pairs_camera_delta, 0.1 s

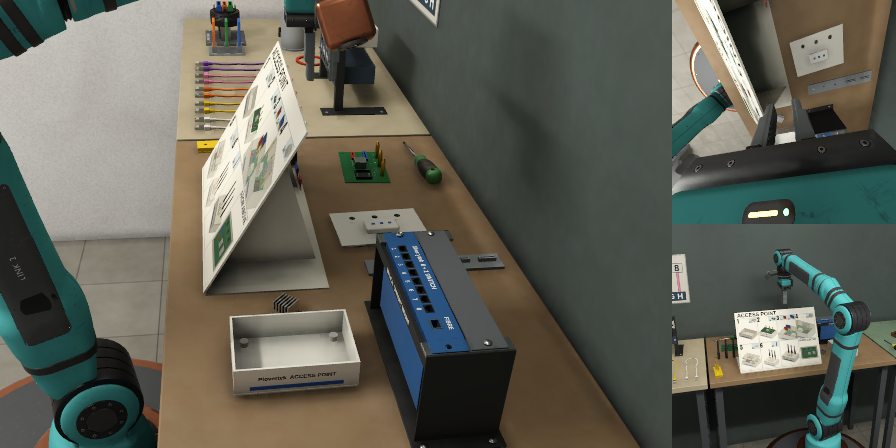R -23 -232 1101, -5 86 50, 99 -3 15, 22. Base. Camera 660, 5 -86 -51

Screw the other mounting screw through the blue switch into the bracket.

position x=-41 y=-41 z=+58 rotation rx=+2.0 ry=-24.8 rz=-14.4 | base forward=+0 left=+0 turn_left=+0.0
